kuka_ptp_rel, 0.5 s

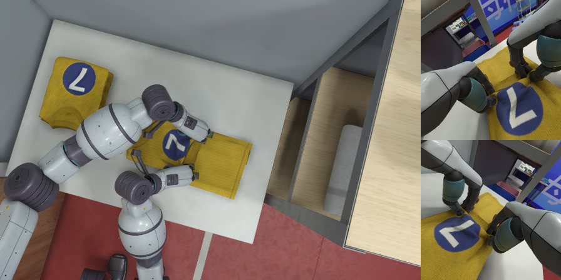R joints 39 -3 -17 115 -45 -114 74, 635 -175 782, 15 -2 -99, 21 -98 5, 3, tips 23 48 152, 32 71 154, 6 72 153. L joints 87 6 -62 62 84 -74 -54, 761 -192 781, -6 -1 -100, 15 99 -2, 3, tips 22 -49 151, 30 -72 154, 6 -73 153. Torso joints 421. Base. Camera 649 -268 2134, 8 1 -100, 21 -98 0

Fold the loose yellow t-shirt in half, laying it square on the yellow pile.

R: PTP_REL {A1 0.93, A2 0.67, A3 -0.74, A4 0.66, A5 0.13, A6 -2.33, A7 -0.49}
R: GRIP(0.0)
R: SET_index({index_x -0.8, index_y -1.6, index_z -0.6})
R: SET_middle({middle_x 0.5, middle_y -1.2, middle_z -0.4})
L: PTP_REL {A1 0.15, A2 0.43, A3 1.00, A4 0.91, A5 1.09, A6 -0.77, A7 0.27}
L: GRIP(0.0)
L: SET_thumb({thumb_x 0.0, thumb_y -1.5, thumb_z -1.0})
